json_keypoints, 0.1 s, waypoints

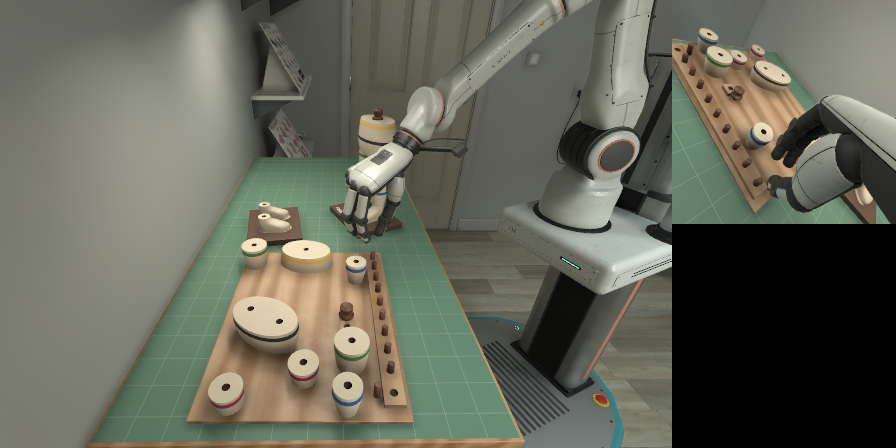R 574 -112 92, 7 0 -100, 99 11 7, 22, tips 21 45 176, 34 88 178, 9 88 178, -14 57 94, -30 56 85. Base. Camera 910 464 492, -34 -80 -50, -92 39 1
{"arm": {"points": [565.2, -112.2, 212.2, 552.9, -114.0, 91.0, 594.2, -109.5, 93.9], "thumb": [21.3, 45.0, 176.4], "index": [33.6, 87.6, 177.8], "middle": [9.0, 88.2, 177.6], "ring": [-14.0, 57.4, 93.9], "little": [-30.1, 55.6, 84.5]}, "base": [0.0, 0.0, 0.000]}

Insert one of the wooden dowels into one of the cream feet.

{"arm": {"points": [563.1, -111.3, 211.2, 550.4, -114.3, 90.1, 591.9, -109.0, 92.9], "thumb": [21.4, 44.8, 176.4], "index": [33.6, 87.8, 177.9], "middle": [9.0, 88.4, 177.7], "ring": [-14.0, 57.4, 94.2], "little": [-30.2, 55.5, 84.8]}, "base": [-0.4, -0.7, 0.001]}
